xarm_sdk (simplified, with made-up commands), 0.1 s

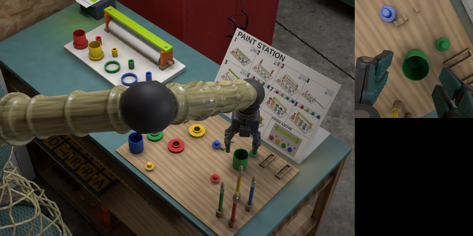R 705 -576 114, -1 1 -100, 69 -72 -1, 70. Base. Camera -154 -1259 1407, 44 51 -73, 76 -65 0
arm.set_servo_cartesian([704.5, -575.5, 114.0, -179.4, 0.0, 43.9])
arm.set_gripper_position(534)
base.move(0.0, 0.0, 0.0)

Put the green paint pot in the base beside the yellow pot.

arm.set_servo_cartesian([705.1, -578.6, 111.2, -179.8, 0.2, 43.8])
